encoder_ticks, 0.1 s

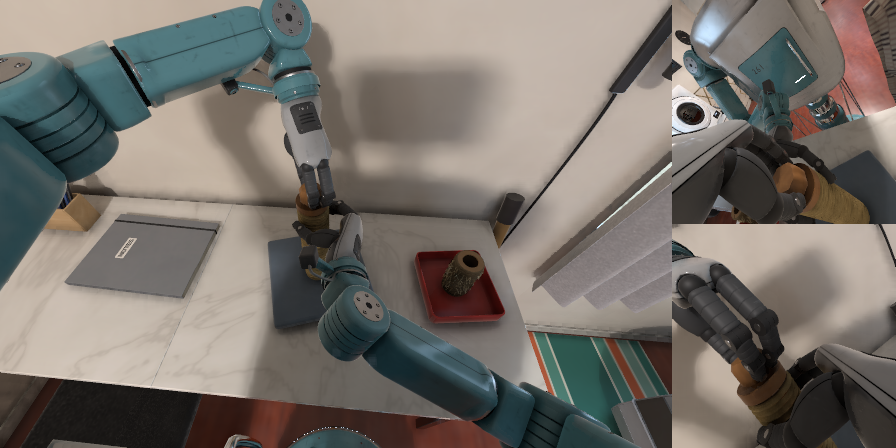R joints 30 7 -65 114 141 71 -42, 485 76 204, 61 74 -29, 77 -64 -1, 46, tips 15 15 124, 21 75 125, 4 77 125. L joints 101 17 -88 64 128 -100 -98, 483 75 267, 1 0 -100, 86 50 0, 28, tips 15 -25 124, 22 -69 125, 4 -68 124. Torso joints 281. Base. Head 5 50. Camera 155 7 581, 64 5 -77, 8 -100 0
2395,2133,1311,3343,3647,2860,1568,46,15,15,124,21,75,125,4,77,125,3201,2238,1044,2774,3502,909,931,28,15,-25,124,22,-69,125,4,-68,124,281,0,0,2048,2102,2617

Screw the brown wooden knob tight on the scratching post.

2394,2133,1312,3345,3649,2861,1567,31,20,55,111,20,50,118,4,61,121,3226,2127,992,2661,3476,754,647,14,16,-48,117,21,-53,120,5,-63,123,281,0,0,2048,2102,2617
